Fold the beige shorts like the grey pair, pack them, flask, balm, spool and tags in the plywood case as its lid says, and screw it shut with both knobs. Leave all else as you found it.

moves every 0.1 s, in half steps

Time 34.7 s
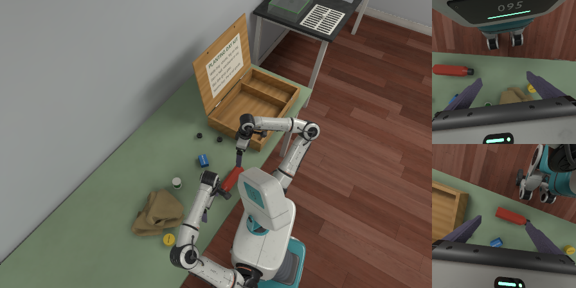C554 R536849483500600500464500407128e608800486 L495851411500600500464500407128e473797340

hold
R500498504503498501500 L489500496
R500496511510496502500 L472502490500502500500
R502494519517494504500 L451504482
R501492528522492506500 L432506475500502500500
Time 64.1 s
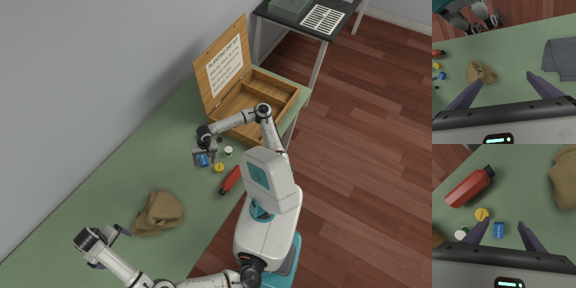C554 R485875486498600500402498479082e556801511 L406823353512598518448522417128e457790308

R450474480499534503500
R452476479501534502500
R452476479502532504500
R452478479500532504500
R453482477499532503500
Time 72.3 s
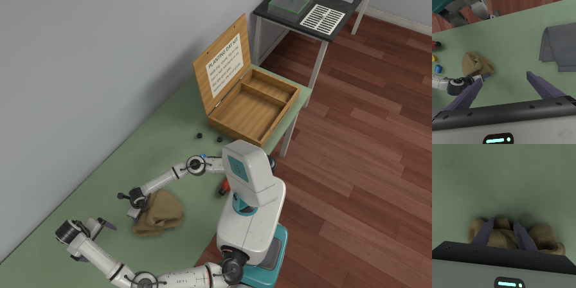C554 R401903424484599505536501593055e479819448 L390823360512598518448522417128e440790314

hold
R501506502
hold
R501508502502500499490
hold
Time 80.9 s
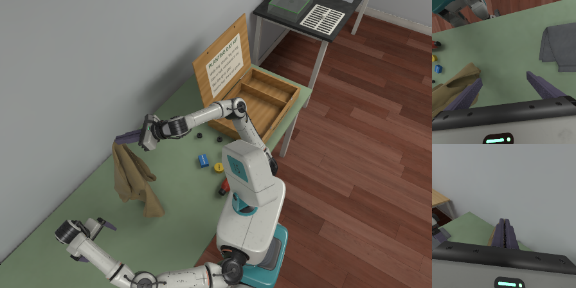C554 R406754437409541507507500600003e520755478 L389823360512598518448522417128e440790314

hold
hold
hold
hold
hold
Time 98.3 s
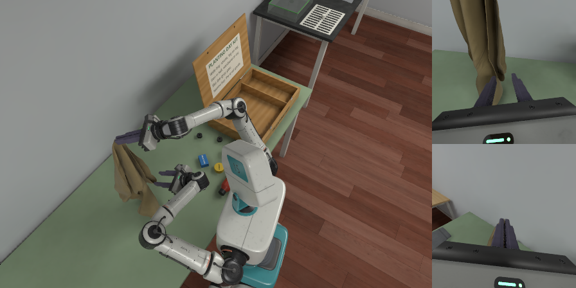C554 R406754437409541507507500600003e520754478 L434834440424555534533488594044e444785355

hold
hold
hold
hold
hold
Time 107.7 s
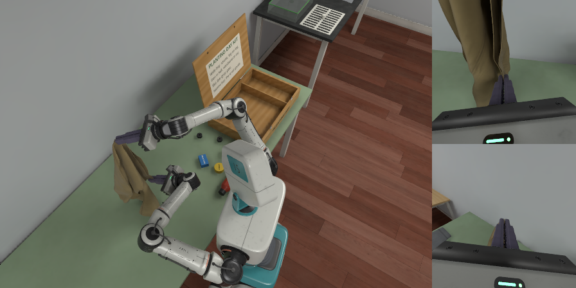C554 R406754437409541507507500600003e520754478 L424841443423554534533488594003e442790354

hold
hold
hold
hold
hold
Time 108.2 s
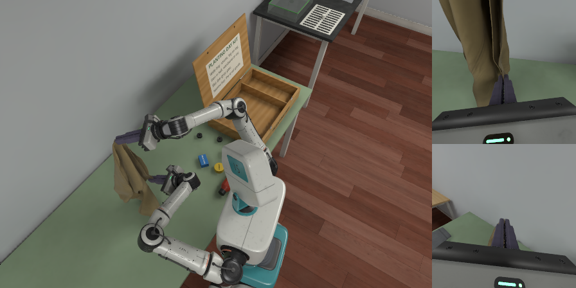C554 R406754437409541507507500600003e520754478 L424841443423554534533488594003e442790354

hold
hold
hold
hold
hold
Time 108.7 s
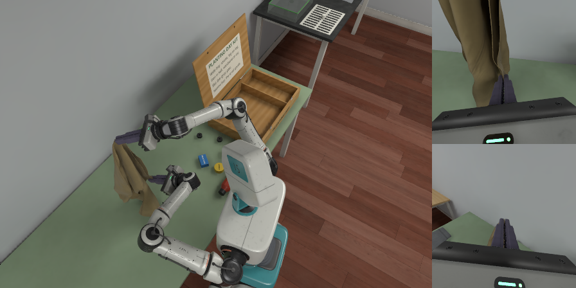C554 R406754437409541507507500600003e520754478 L424841443423554534533488594003e442790354

hold
hold
hold
hold
hold
hold
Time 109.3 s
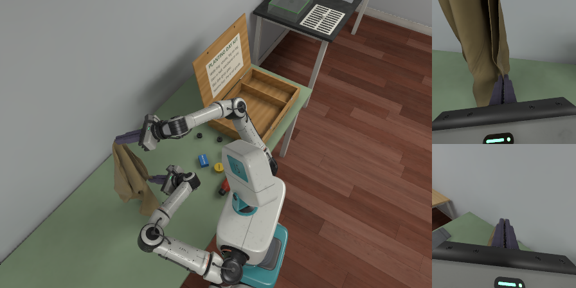C554 R406754437409541507507500600003e520754478 L424841443423554534533488594003e442790354

hold
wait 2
B500500502
B500500513
B500500531
R498498496 B500500547
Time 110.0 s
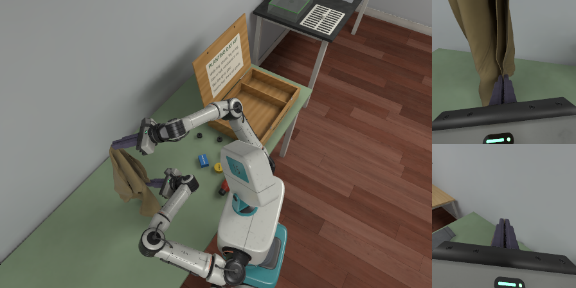C554 R403754428409541501501500600003e516755477 L420841435421554529526488596003e444790350

R498498494 L498500496 B500500556
R500500496 L498500496 B500500558
R502500499501498502500 B500500552
B500500538
L501500502 B500500520
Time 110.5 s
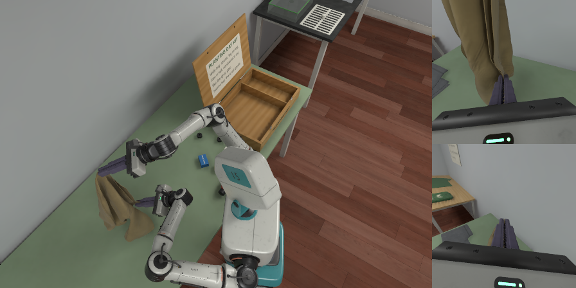C554 R397755401410541485483499598003e497755469 L412841411417554515509487599003e452790330

R502496504 L502500504
hold
R502498504 L501498502
hold
hold
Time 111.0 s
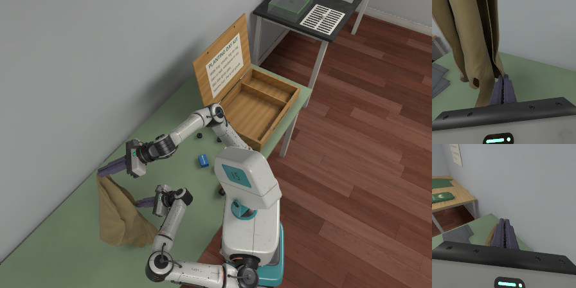C554 R397754400410541483482500598003e497755469 L412841411417554514508488599003e452790329

hold
hold
hold
hold
hold
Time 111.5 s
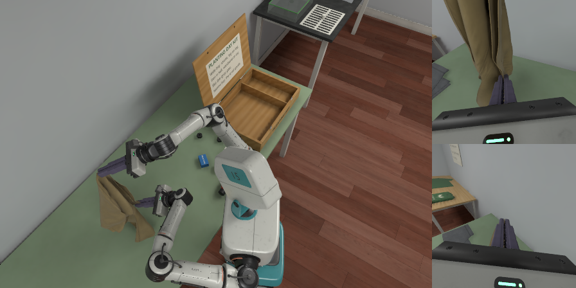C554 R397754400410541483482500598003e497755469 L412840411417554514508488599003e452790329

hold
hold
hold
hold
hold
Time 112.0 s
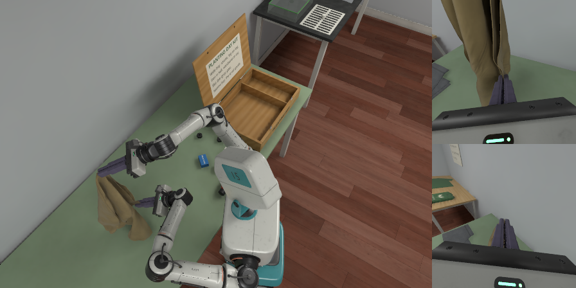C554 R397754400410541483482500598003e497755469 L412840411417554514508488599003e452790329

hold
hold
hold
hold
hold
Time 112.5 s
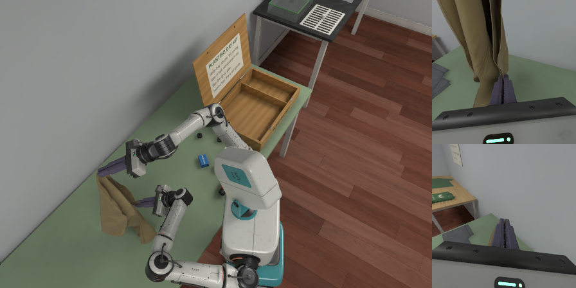C554 R397754400410541483482500598003e497755469 L412840411417554514508488599003e452790329

hold
hold
hold
hold
hold
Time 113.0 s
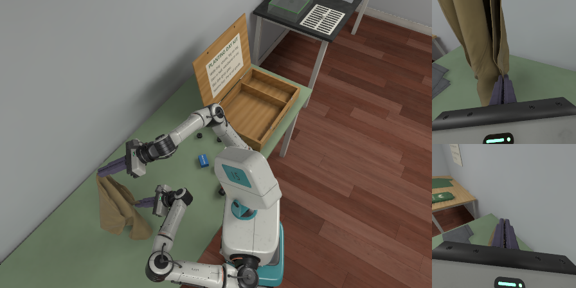C554 R397754400410541483482500598003e497755469 L412840411417554514508488599003e452790329

hold
hold
hold
hold
hold
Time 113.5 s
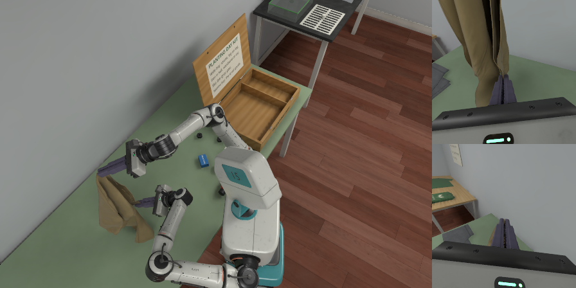C554 R397754400410541483482500598003e497755469 L412840411417554514508488599003e452790329

hold
hold
hold
hold
hold
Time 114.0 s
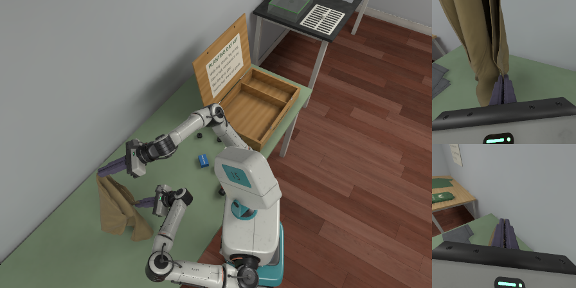C554 R397754400410541483482500598003e497755469 L412840411417554514508488599003e452790329

hold
hold
hold
hold
hold
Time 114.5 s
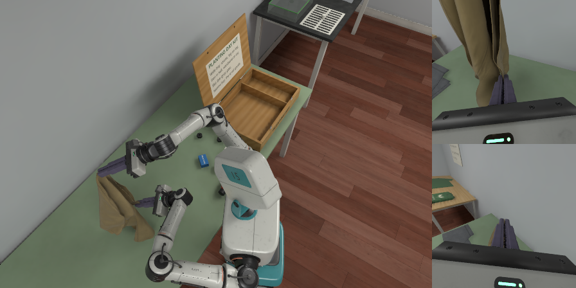C554 R397754400410541483482500598003e497755469 L412840411417554514508488599003e452790329

hold
hold
hold
hold
hold
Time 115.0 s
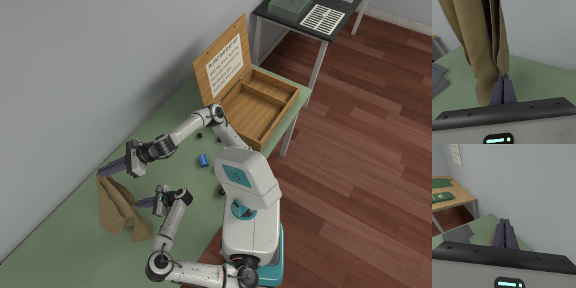C554 R397754400410541483482500598003e497755469 L412840411417554514508488599003e452790329

hold
hold
hold
hold
hold
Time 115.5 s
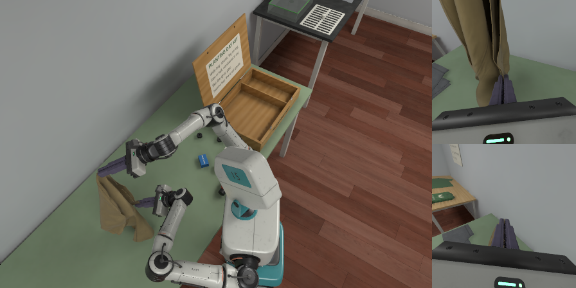C554 R397754400410541483482500598003e497755469 L412840411417554514508488599003e452790329

hold
hold
hold
hold
hold
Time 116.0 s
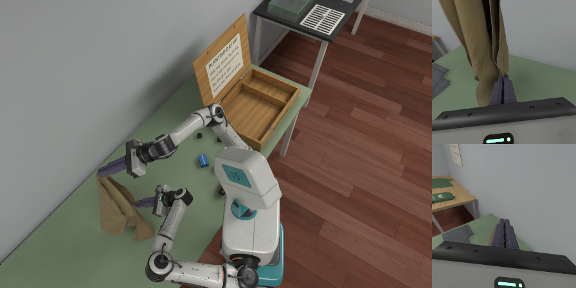C554 R397754400410541483482500598003e497755469 L412840411417554514508488599003e452790329

hold
hold
hold
hold
hold
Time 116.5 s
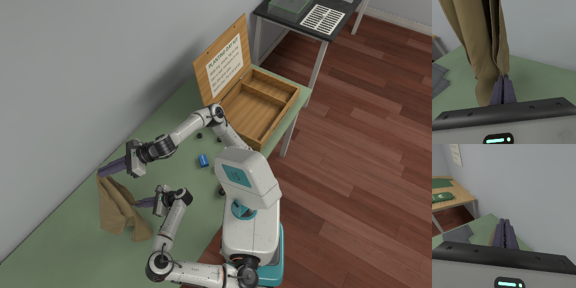C554 R397754400410541483482500598003e497755469 L412840411417554514508488599003e452790329

hold
hold
hold
hold
L499500498
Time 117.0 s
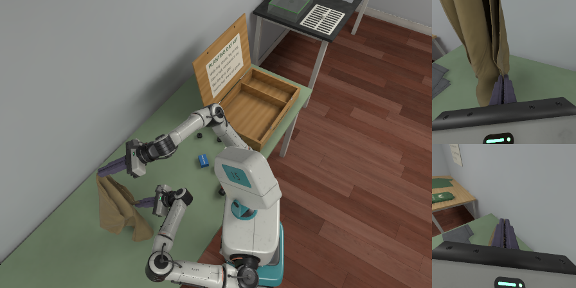C554 R397754400410541483482500598003e497755469 L412840411417554514508488599003e452790329

R495498498 L496500486500504500500
R489500494499498503500 L491500473500510500500
R482502488500498504500 L486498458502516499500
R477502488500498504500 L483496446502520499500
R473500488498498505500 L483492440502522499500
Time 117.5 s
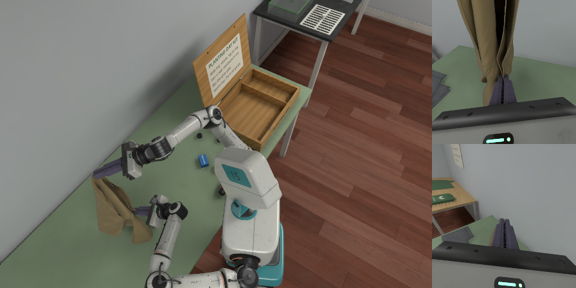C554 R393755399410539482480500598003e495756468 L409840402419554523519487597003e453791313

R470502487499498507500 L484492437501524497500
R473502488499498507500 L488490436501524497500e539506379
R472502486499498507500 L490488437504524498500e550508387
R472504486498498505500 L494486440502526499500e555514396
R473506488498498505500 L494484441502526499500e560514407
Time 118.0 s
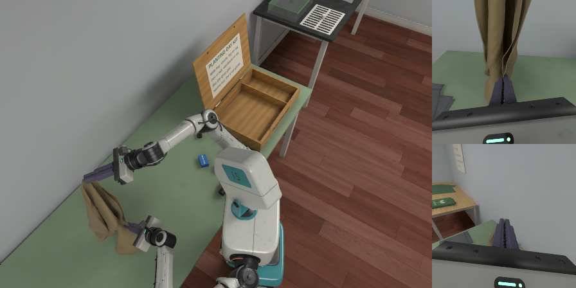C554 R384756394408534480479500598003e490758464 L406837383429554545544484589003e464794281

R473504488499498507500 L496484445503524497500e562512417
R474504485499496507500 L500484445505522496500e563510429
R474506485498496505500 L503482442508520492500
R472508486500496504500 L510478441509518490500
R473508483500496504500 L515474439510518489500
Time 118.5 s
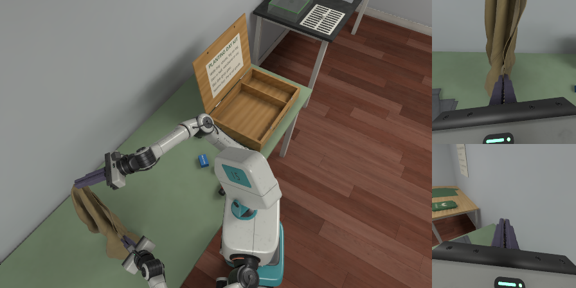C554 R376758390407529477475500597003e486761461 L407831366443555561559475577003e482798262

R473508483498496505500 L520472439510518489500
R473510483498496505500 L524470440510518489500
R474510485498498505500 L529468442510518489500
R476510484498498505500 L531464445510518489500
R476512484501496506500 L530462448510518487500
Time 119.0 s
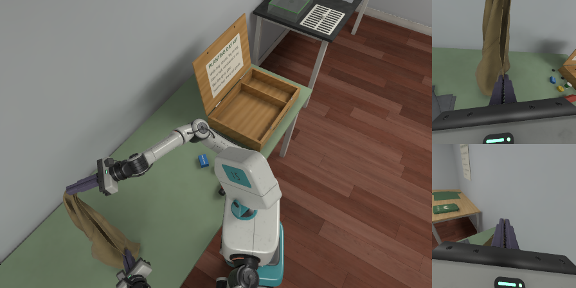C554 R369761385407525473472500596003e482765457 L414822350460553575567461564003e496805253

R475512487500496504500 L529460455510518487500
R475510487498496505500 L527460460509518490500
R477510486498496505500 L523458466509516490500
R479510487498496505500 L519456472507514491500
R480508489499498507500 L517452478506512493500
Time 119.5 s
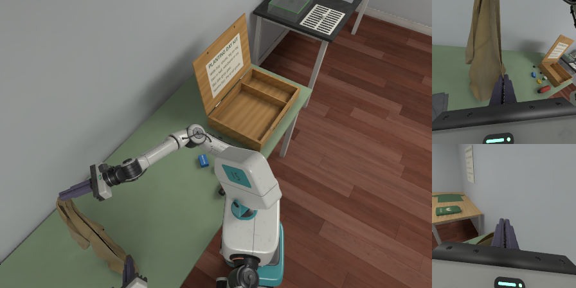C554 R363765381407521469469500595004e478769453 L420810340477550584571450550003e498805252

R480510489499498507500 L515450478504510494500
R480510489498496505500 L513444479504508494500
R479510492 L514442481504508494500
R481508491498498505500 L513438484503508497500e487476510
R482508488499498507500 L513436484503508497500e486470513
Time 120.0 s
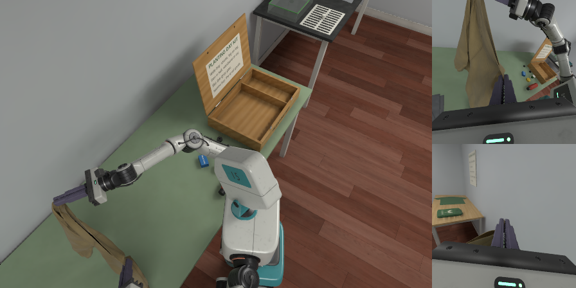C554 R357768378407517466466500594004e475773450 L424794334486548587572445542003e495801254

R481510491498498505500 L511432485504508494500
R480510493498498505500 L510430487504508494500
R481510495500498504500 L508430492503508497500
R485508496500498504500 L508436494503506497500
R487506499 L507446495503504497500
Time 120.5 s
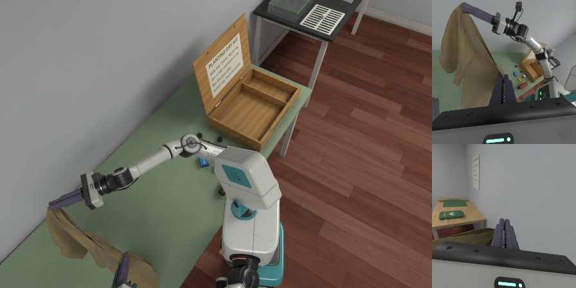C554 R354770375408513463463500593004e472777447 L426777332494546588572441536003e488792260

R487506501499500503500 L505460496503504497500
L504478498
hold
hold
hold
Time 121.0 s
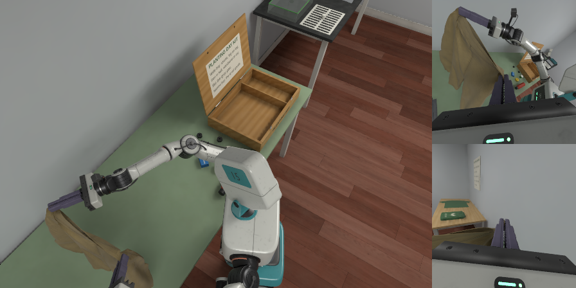C554 R353771374408512462462501592004e472778446 L426772332496546589571439535003e486789262

hold
hold
hold
hold
hold
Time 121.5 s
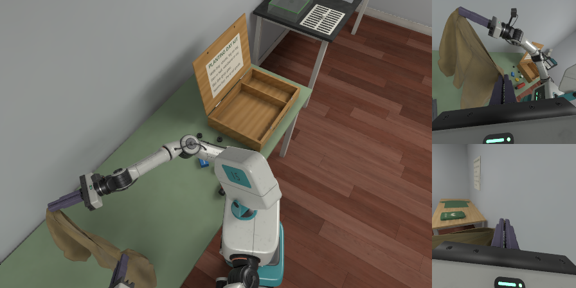C554 R353771374408512462462501592004e472778446 L426772332496546589571439535003e486789262

hold
hold
hold
hold
hold
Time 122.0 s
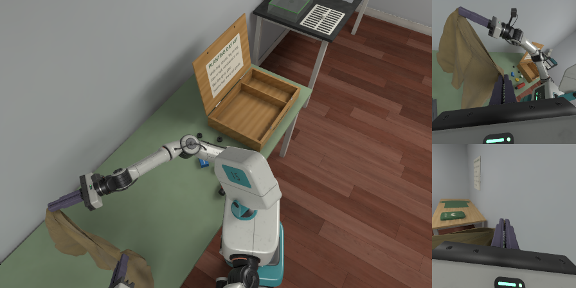C554 R353771374408512462462501592004e472778446 L426772332496546589571439535003e486789262

hold
hold
hold
hold
hold
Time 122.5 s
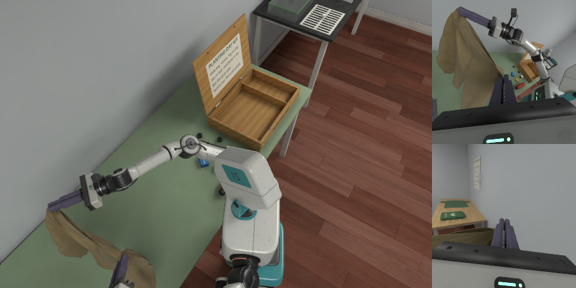C554 R353771374408512462462501592004e472778446 L426772332496546589571439535003e486789262

hold
hold
hold
hold
hold
